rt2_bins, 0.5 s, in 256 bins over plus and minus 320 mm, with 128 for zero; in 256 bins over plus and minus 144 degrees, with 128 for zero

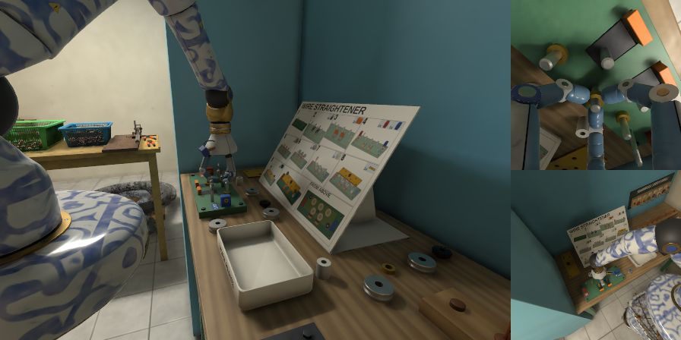R 418 319 31, 1 0 -100, -34 94 0, 15, tips 0 -16 132, 14 7 131, -13 7 131. Base. Camera 281 -360 280, 32 90 -29, 94 -33 1

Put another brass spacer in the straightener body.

0 128 128 123 128 128 128 227 128 127 129 130 129 129 127 129 129 128 128 128
